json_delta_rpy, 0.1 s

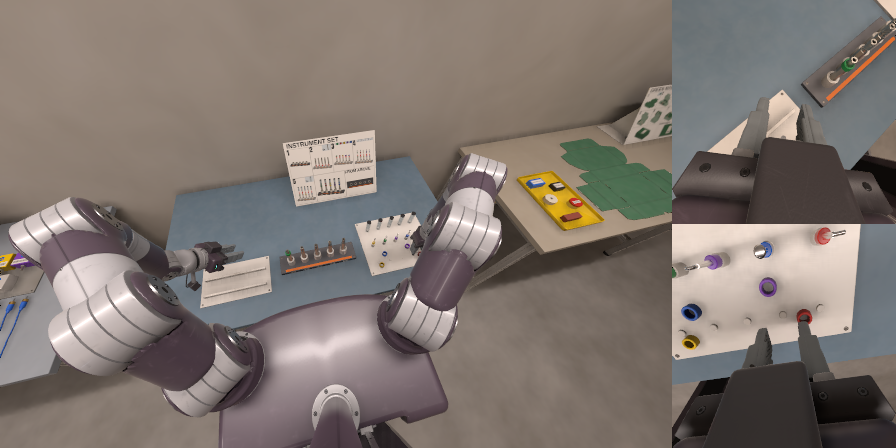R 334 -435 60, 0 1 -100, 0 -100 -1, 33. L 421 248 179, 43 -52 -74, -76 -65 1, 34. Base. Camera 11 -17 886, 53 -12 -84, -23 -97 0

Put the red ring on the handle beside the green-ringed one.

{"right": {"position": {"x": -0.7, "y": -6.7, "z": -3.6}}}
